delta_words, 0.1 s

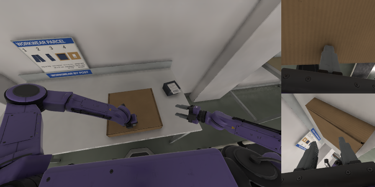R 243 563 269, -72 48 50, 6 76 -65, 49. L -47 645 208, 24 96 11, 95 -26 15, 0. Base. Head -6 54. Camera 741, 0 81 58, 100 0 0

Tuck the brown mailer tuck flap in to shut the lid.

R right 0 tipaway 0 L down 9 tipaway 0 open 1 E499500
